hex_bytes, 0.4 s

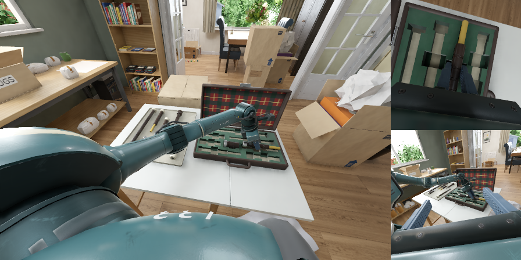R 410 199 -13, -49 7 87, 87 -6 50, 110. L 294 483 415, 48 88 -7, -16 1 -99, 20. Base. Head 30 43. Camera 540, 0 68 73, 100 0 0

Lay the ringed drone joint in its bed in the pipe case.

8008008008008008000007C9801868800800800DEC800800800800800
